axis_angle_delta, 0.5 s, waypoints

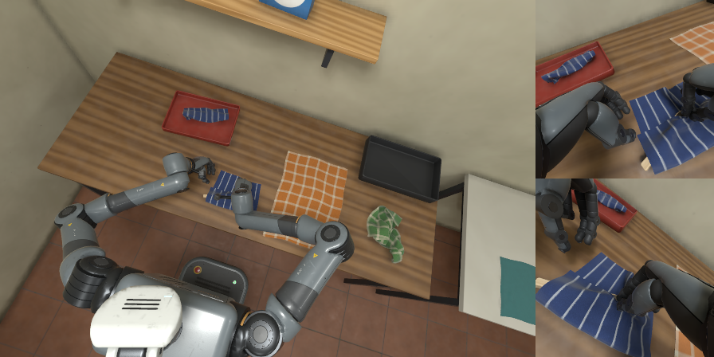R 503 -4 36, -14 10 -99, 99 7 -14, 0, tips 16 38 125, 24 50 125, 6 50 125, -13 42 57. L 527 131 67, -24 -36 -90, -96 -2 26, 30, tips 17 -24 123, 26 -70 124, 6 -70 124, -13 -40 67. Base. Camera 201 -104 1146, 35 0 -94, 30 -95 11

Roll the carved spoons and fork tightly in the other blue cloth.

right position: -0.3 0.0 1.4; thumb: 0.2 1.3 -0.4; index: -0.1 -0.6 -0.2; middle: 0.0 -0.4 -0.2; ring: 0.0 0.0 0.0
left gripper: 3.0; thumb: 0.0 0.0 0.0; index: 0.0 -0.1 0.1; middle: 0.0 0.0 0.0; ring: 0.0 0.0 0.0
base: 0.0 0.0 0.0
